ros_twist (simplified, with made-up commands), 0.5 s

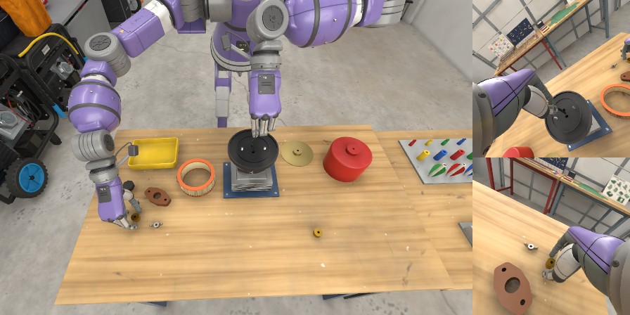R 693 -325 18, 0 21 -98, 100 1 0, 19, tips 15 23 124, 15 71 125, 6 44 68, -10 40 61. L 571 3 229, 0 0 -100, -100 -1 0, 0, tips 15 -38 124, 16 -54 126, 6 -44 72, -10 -40 64. Base. Camera 939 -57 631, -59 2 -81, 3 100 1

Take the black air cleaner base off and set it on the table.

right_twist: {linear: {x: -0.001, y: 0.000, z: 0.071}, angular: {x: 0.00, y: 0.00, z: 0.00}}
right_gripper: {position: 0.021}
right_thumb: {thumb_x: 0.000, thumb_y: 0.000, thumb_z: 0.000}
right_index: {index_x: 0.000, index_y: 0.000, index_z: 0.000}
right_middle: {middle_x: 0.000, middle_y: -0.004, middle_z: 0.007}
right_ring: {ring_x: 0.000, ring_y: 0.001, ring_z: 0.004}
left_twist: {linear: {x: 0.000, y: 0.000, z: 0.000}, angular: {x: 0.00, y: 0.00, z: 0.00}}
left_gripper: {position: 0.001}
left_thumb: {thumb_x: 0.001, thumb_y: -0.004, thumb_z: 0.001}
left_index: {index_x: 0.000, index_y: 0.005, index_z: 0.000}
left_middle: {middle_x: 0.000, middle_y: 0.000, middle_z: -0.008}
left_ring: {ring_x: 0.000, ring_y: 0.000, ring_z: -0.007}
cmd_vel: {linear: {x: 0.000, y: 0.000}, angular: {z: 0.000}}
